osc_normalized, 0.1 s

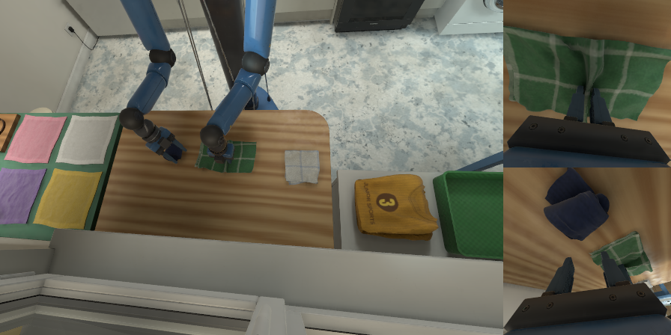R 500 -149 210, 22 38 -90, -87 50 1, 51. L 494 41 153, 0 0 -100, 8 100 0, 16. Base. Camera 812 276 1028, -31 -14 -94, -8 99 -12

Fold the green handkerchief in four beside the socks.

[0.000, 0.000, 0.000, 0.000, 0.000, 0.000, -0.08, -0.013, -0.011, 0.006, 0.000, 0.000, 0.000, 0.23, 0.000, 0.000, 0.000]
